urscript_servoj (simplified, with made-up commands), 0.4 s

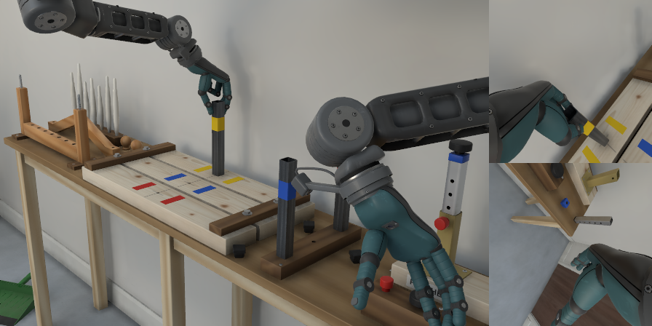R joints 0 44 -121 121 13 -104 154, -235 -245 197, -76 -11 -64, 45 -79 -41, 96, tips 15 -12 123, 21 106 124, 4 106 125, -13 107 122. L joints 29 45 -48 84 72 -46 -33, 545 237 216, -1 0 -100, -63 78 1, 10, tips 25 -33 123, 23 -68 126, 6 -49 121, -10 -43 55. Torso joints 611. Base. Camera -816 -217 565, 91 25 -33, 27 -96 1
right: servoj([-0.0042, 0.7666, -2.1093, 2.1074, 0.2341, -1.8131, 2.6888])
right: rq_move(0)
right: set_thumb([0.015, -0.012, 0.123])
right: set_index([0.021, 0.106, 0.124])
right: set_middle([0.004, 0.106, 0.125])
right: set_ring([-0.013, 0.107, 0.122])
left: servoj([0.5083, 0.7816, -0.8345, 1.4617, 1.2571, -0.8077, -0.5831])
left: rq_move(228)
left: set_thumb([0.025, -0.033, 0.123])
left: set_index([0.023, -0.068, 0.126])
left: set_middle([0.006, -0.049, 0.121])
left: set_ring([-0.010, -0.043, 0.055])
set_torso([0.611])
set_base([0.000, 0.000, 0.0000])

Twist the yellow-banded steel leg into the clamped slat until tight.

right: servoj([-0.0042, 0.7678, -2.1099, 2.1075, 0.2335, -1.8129, 2.6892])
left: servoj([0.5229, 0.7929, -0.8333, 1.5030, 1.2512, -0.8424, -0.5581])
left: rq_move(225)
left: set_thumb([0.025, -0.031, 0.123])
left: set_index([0.023, -0.070, 0.126])
left: set_middle([0.006, -0.052, 0.122])
left: set_ring([-0.010, -0.042, 0.056])
set_base([0.000, 0.000, -0.0001])
